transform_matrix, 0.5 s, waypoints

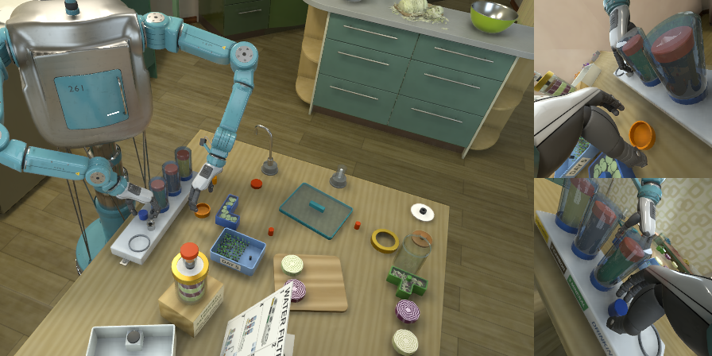R 423 64 63, 0 2 -100, 40 91 2, 39, tips 15 17 124, 24 70 125, 4 72 125. L 434 258 72, -1 0 -100, -59 81 1, 86, tips 15 4 125, 21 -97 125, 4 -97 125. Base. Camera 1391 -49 1146, -63 36 -69, 42 90 9
right matrix: -0.915 0.404 -0.004 0.423 0.404 0.915 0.021 0.064 0.013 0.018 -1.000 0.063; gripper: 0.039; thumb: 0.015 0.017 0.124; index: 0.024 0.070 0.125; middle: 0.004 0.072 0.125
left matrix: -0.809 -0.588 -0.006 0.434 -0.588 0.809 0.003 0.258 0.003 0.006 -1.000 0.072; gripper: 0.086; thumb: 0.015 0.004 0.125; index: 0.021 -0.097 0.125; middle: 0.004 -0.097 0.125
base: 0.000 0.000 0.000

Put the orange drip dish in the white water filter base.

right matrix: -0.911 0.413 -0.002 0.418 0.412 0.911 0.022 -0.001 0.011 0.019 -1.000 0.114; gripper: 0.045; index: 0.022 0.076 0.125; middle: 0.004 0.077 0.125
left thumb: 0.015 0.003 0.125
